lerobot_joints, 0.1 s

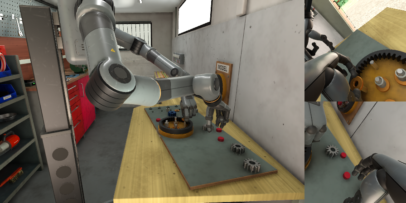R joints -10 51 -17 114 35 -49 15, 488 -322 957, 0 0 -100, 97 26 0, 53, tips 17 12 124, 27 82 125, 6 82 125, -13 40 66. L joints 67 17 -90 76 100 -37 -46, 465 -147 923, 0 -1 -100, 25 97 -1, 14, tips 17 -25 108, 26 -65 109, 6 -45 63, -14 -43 56. Torso joints 842. Base. Camera -20 -846 1278, 38 88 -29, 92 -40 -2
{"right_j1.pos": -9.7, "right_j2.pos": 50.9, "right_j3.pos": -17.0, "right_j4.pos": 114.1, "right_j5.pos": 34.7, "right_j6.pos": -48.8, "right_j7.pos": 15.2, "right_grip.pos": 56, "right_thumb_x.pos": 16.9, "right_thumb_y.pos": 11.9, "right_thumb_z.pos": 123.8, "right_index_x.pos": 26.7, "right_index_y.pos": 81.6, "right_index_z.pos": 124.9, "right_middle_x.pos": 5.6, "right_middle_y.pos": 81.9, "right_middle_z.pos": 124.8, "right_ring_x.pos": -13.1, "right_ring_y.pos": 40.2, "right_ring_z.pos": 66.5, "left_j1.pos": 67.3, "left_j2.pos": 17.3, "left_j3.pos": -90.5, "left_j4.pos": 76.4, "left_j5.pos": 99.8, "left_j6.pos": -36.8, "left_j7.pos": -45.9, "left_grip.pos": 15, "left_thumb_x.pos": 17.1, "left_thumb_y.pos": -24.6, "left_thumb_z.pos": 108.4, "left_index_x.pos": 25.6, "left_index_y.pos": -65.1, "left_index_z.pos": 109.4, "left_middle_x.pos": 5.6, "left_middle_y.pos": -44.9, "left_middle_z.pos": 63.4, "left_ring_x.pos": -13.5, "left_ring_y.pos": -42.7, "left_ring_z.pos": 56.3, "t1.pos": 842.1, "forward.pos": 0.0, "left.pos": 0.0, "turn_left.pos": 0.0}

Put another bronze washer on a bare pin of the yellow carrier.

{"right_j1.pos": -9.7, "right_j2.pos": 50.8, "right_j3.pos": -17.0, "right_j4.pos": 114.1, "right_j5.pos": 34.7, "right_j6.pos": -48.8, "right_j7.pos": 15.2, "right_grip.pos": 56, "right_thumb_x.pos": 17.0, "right_thumb_y.pos": 11.6, "right_thumb_z.pos": 123.8, "right_index_x.pos": 26.3, "right_index_y.pos": 81.8, "right_index_z.pos": 124.9, "right_middle_x.pos": 5.6, "right_middle_y.pos": 81.9, "right_middle_z.pos": 124.7, "right_ring_x.pos": -13.3, "right_ring_y.pos": 40.2, "right_ring_z.pos": 65.7, "left_j1.pos": 67.0, "left_j2.pos": 17.6, "left_j3.pos": -90.6, "left_j4.pos": 76.6, "left_j5.pos": 99.7, "left_j6.pos": -36.7, "left_j7.pos": -46.0, "left_grip.pos": 0, "left_thumb_x.pos": 18.3, "left_thumb_y.pos": -28.1, "left_thumb_z.pos": 106.8, "left_index_x.pos": 25.6, "left_index_y.pos": -59.3, "left_index_z.pos": 107.1, "left_middle_x.pos": 5.6, "left_middle_y.pos": -44.9, "left_middle_z.pos": 63.4, "left_ring_x.pos": -13.4, "left_ring_y.pos": -42.7, "left_ring_z.pos": 56.2, "t1.pos": 842.1, "forward.pos": 0.0, "left.pos": 0.0, "turn_left.pos": 0.0}
